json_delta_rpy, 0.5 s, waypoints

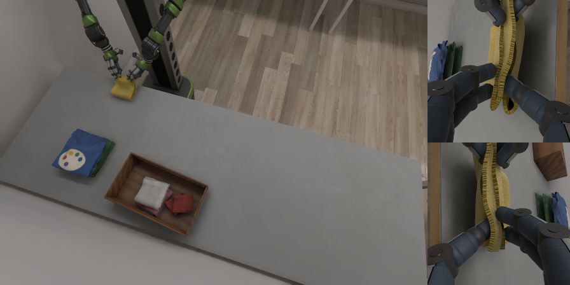R 298 -27 851, 72 53 -44, 52 0 86, 0, tips 0 -9 147, 12 5 148, -12 11 147. L 297 60 852, 72 -53 -44, -52 0 -85, 3, tips 0 10 147, 12 -10 149, -12 -11 147. Base. Camera 887 732 1835, -33 -9 -94, -28 96 1

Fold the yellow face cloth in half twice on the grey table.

{"right": {"position": {"x": -16.2, "y": -0.3, "z": -13.3}, "rotation": {"roll": -0.2, "pitch": -4.7, "yaw": 0.0}, "thumb": {"thumb_x": 0.0, "thumb_y": 14.2, "thumb_z": -6.4}, "index": {"index_x": 0.0, "index_y": -12.1, "index_z": -5.4}, "middle": {"middle_x": 0.0, "middle_y": -8.8, "middle_z": -3.2}}, "left": {"position": {"x": -16.4, "y": 0.6, "z": -13.1}, "rotation": {"roll": 0.2, "pitch": -4.9, "yaw": 0.0}, "grip": 0.00, "thumb": {"thumb_x": 0.0, "thumb_y": -14.8, "thumb_z": -6.7}, "index": {"index_x": 0.0, "index_y": 13.6, "index_z": -6.2}, "middle": {"middle_x": 0.0, "middle_y": 10.1, "middle_z": -3.6}}, "base": {"forward": -0.1, "left": 0.0, "turn_left": 0.0}}
